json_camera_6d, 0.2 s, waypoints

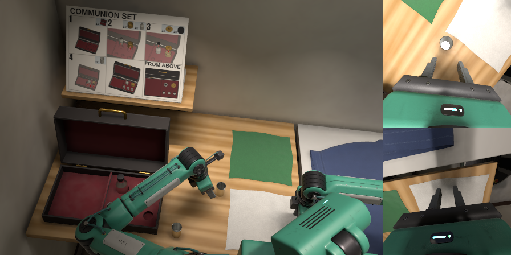R 372 319 1480, -6 66 75, -9 74 -66, 30. L 63 221 1523, 31 54 79, 32 72 -62, 54. Base. Camera 1355, 6 -66 -75
{"right": {"position": [0.372, 0.319, 1.480], "rotation": [0.994, 0.108, -0.013, -0.090, 0.742, -0.664], "gripper": 0.030}, "left": {"position": [0.063, 0.221, 1.523], "rotation": [0.896, -0.442, -0.049, 0.321, 0.719, -0.616], "gripper": 0.054}, "base": [0.000, 0.000, 0.000]}

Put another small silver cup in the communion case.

{"right": {"position": [0.372, 0.319, 1.480], "rotation": [0.994, 0.108, -0.014, -0.090, 0.742, -0.664], "gripper": 0.030}, "left": {"position": [0.075, 0.219, 1.539], "rotation": [0.893, -0.448, -0.044, 0.329, 0.717, -0.614], "gripper": 0.054}, "base": [0.000, 0.000, 0.000]}
